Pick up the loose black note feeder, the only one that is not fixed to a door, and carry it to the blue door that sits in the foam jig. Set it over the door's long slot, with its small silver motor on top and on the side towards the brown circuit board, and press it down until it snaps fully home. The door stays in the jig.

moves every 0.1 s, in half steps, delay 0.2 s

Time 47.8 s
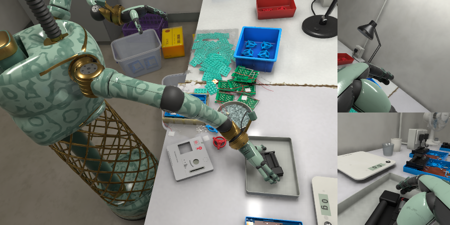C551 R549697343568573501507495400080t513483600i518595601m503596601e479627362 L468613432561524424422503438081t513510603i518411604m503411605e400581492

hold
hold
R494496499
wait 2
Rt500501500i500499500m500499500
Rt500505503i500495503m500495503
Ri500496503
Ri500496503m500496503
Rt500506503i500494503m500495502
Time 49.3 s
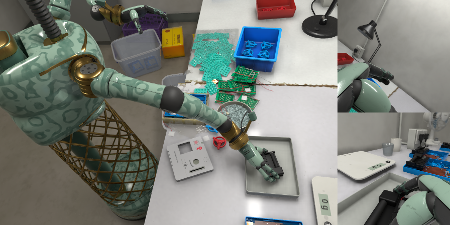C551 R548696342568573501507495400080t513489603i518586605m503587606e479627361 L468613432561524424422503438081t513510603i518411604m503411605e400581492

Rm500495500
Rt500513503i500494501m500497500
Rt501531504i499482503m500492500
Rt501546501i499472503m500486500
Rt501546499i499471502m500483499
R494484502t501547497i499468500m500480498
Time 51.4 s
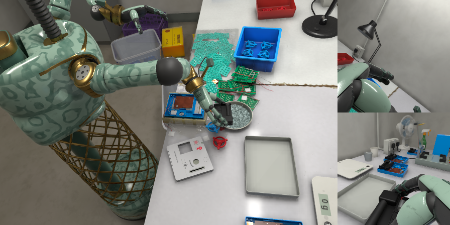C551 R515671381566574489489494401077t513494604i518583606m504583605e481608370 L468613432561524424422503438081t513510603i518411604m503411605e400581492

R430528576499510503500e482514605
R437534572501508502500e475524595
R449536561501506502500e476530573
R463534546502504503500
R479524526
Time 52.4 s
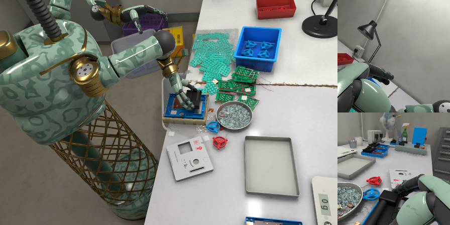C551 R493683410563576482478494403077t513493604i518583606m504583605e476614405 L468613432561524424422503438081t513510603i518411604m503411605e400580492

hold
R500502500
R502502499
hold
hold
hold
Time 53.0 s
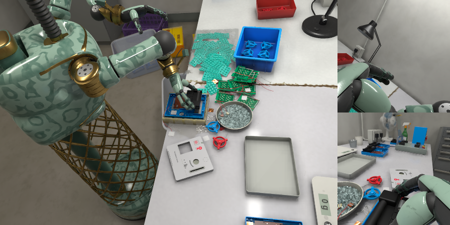C551 R493683410562576482478495403077t513493604i518583606m504583605e476615405 L468613432561524424422503438081t513510603i518411604m503411605e400581492

R500506493502500496500
R504514488505500492500
R504514488503500493500
R502512492501500494500
R499512498t503545499i498469500m500480499
R497510499
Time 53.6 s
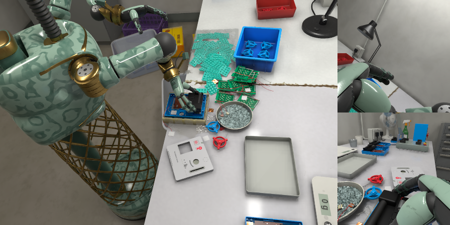C551 R494686408565574483478497402077t513493604i518583606m504583605e476616405 L468613432561524424422503438081t513510603i518411604m503411605e400581492

R499508498
R499508498
R497508499
R497510499
R500514500t500546499i499470500
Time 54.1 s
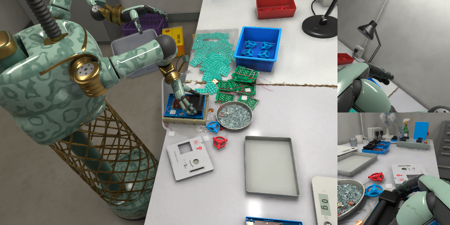C551 R495689407566573483478498402077t515493604i517583606m503582606e476618405 L468613432561524424422503438081t513510603i518411604m503411605e400581492

R500516500
R502518499
R502520499
Rt499549497m499483498
hold
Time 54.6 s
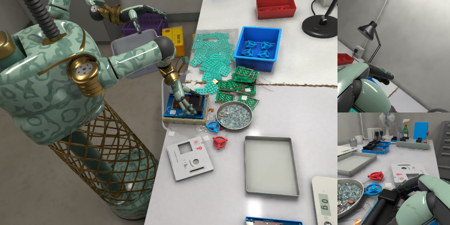C551 R494690407567572483478497403077t517493604i519583606m505582605e475620406 L467613432561524424422504438081t513510603i518411604m503411605e401581492

R503510498
R502502496
R502498496
R501496497503500501500
hold
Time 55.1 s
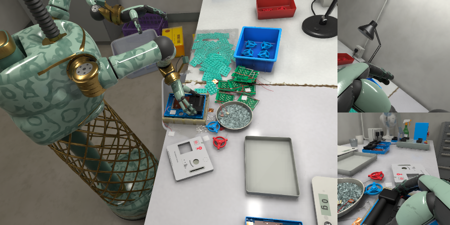C551 R494690408566573483478497402077t517494605i519584605m505583605e475620406 L468613432561524424422503438081t513510603i518411604m503411605e401581492

hold
hold
hold
R496500498t501537501i500477502m500486500
Rt500512502i500492501m500495500
Rt500499500i500501500m500501500
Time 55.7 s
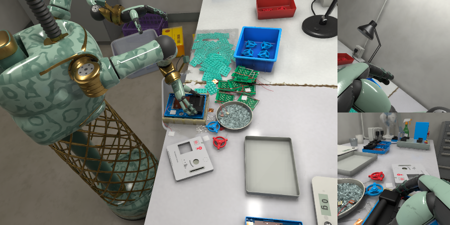C551 R495689408566573483478497402076t515494605i518584605m503583605e476619405 L468613432561524424422503438081t513510603i518411604m503411605e400581492

Rt500499500i499502500m500502500
Rt500498500i499503500m500503500
Rm500503500
R497496499
R497482499i500501500
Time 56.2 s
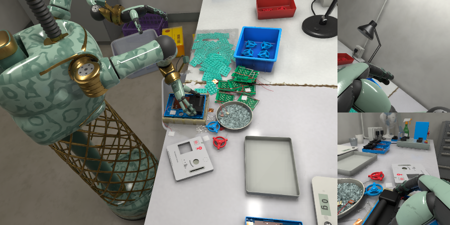C551 R495689407566573483478497402080t515490604i518588605m503586605e476619405 L468613432561524424422503438081t513510603i518411604m503411605e400580492

R493466500
R482450502m500502500
R470440505t498500500m500501500
R457436507e490452507
R448438508
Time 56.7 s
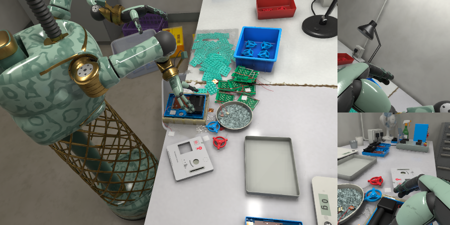C551 R493682408566573484479498402080t515490604i517588605m503588605e476613404 L468613432561524424422503438081t513510603i518411604m503411605e400581492

R449450509t499500500
R458464508e491488508
R476482504e498500504
hold
R499500498
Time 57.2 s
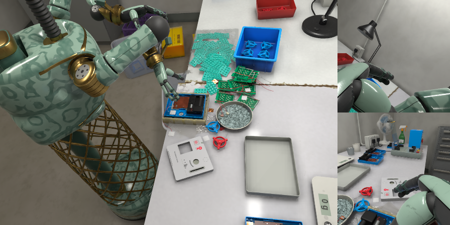C551 R481667411566573484479498402080t513490604i517588604m503589605e473603406 L468613432561524424422503438081t513510603i518411604m503411605e401581492

hold
hold
hold
hold
L497500499
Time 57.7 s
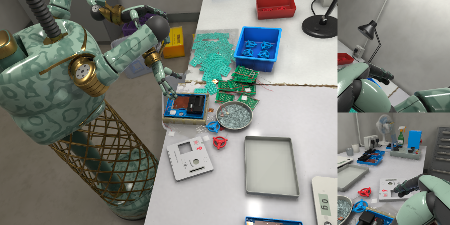C551 R480667411566573484478498402080t513490604i517588604m503589605e473603406 L468613432561524424422503438081t513510603i518411604m503411605e401580492

R497500499
hold
hold
hold
hold
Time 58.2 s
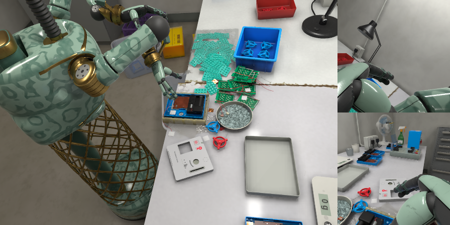C551 R480667411566573484478498402080t513490604i517588604m503589605e473603406 L468613432561524424422503438081t513510603i518411604m503411605e401580492

done
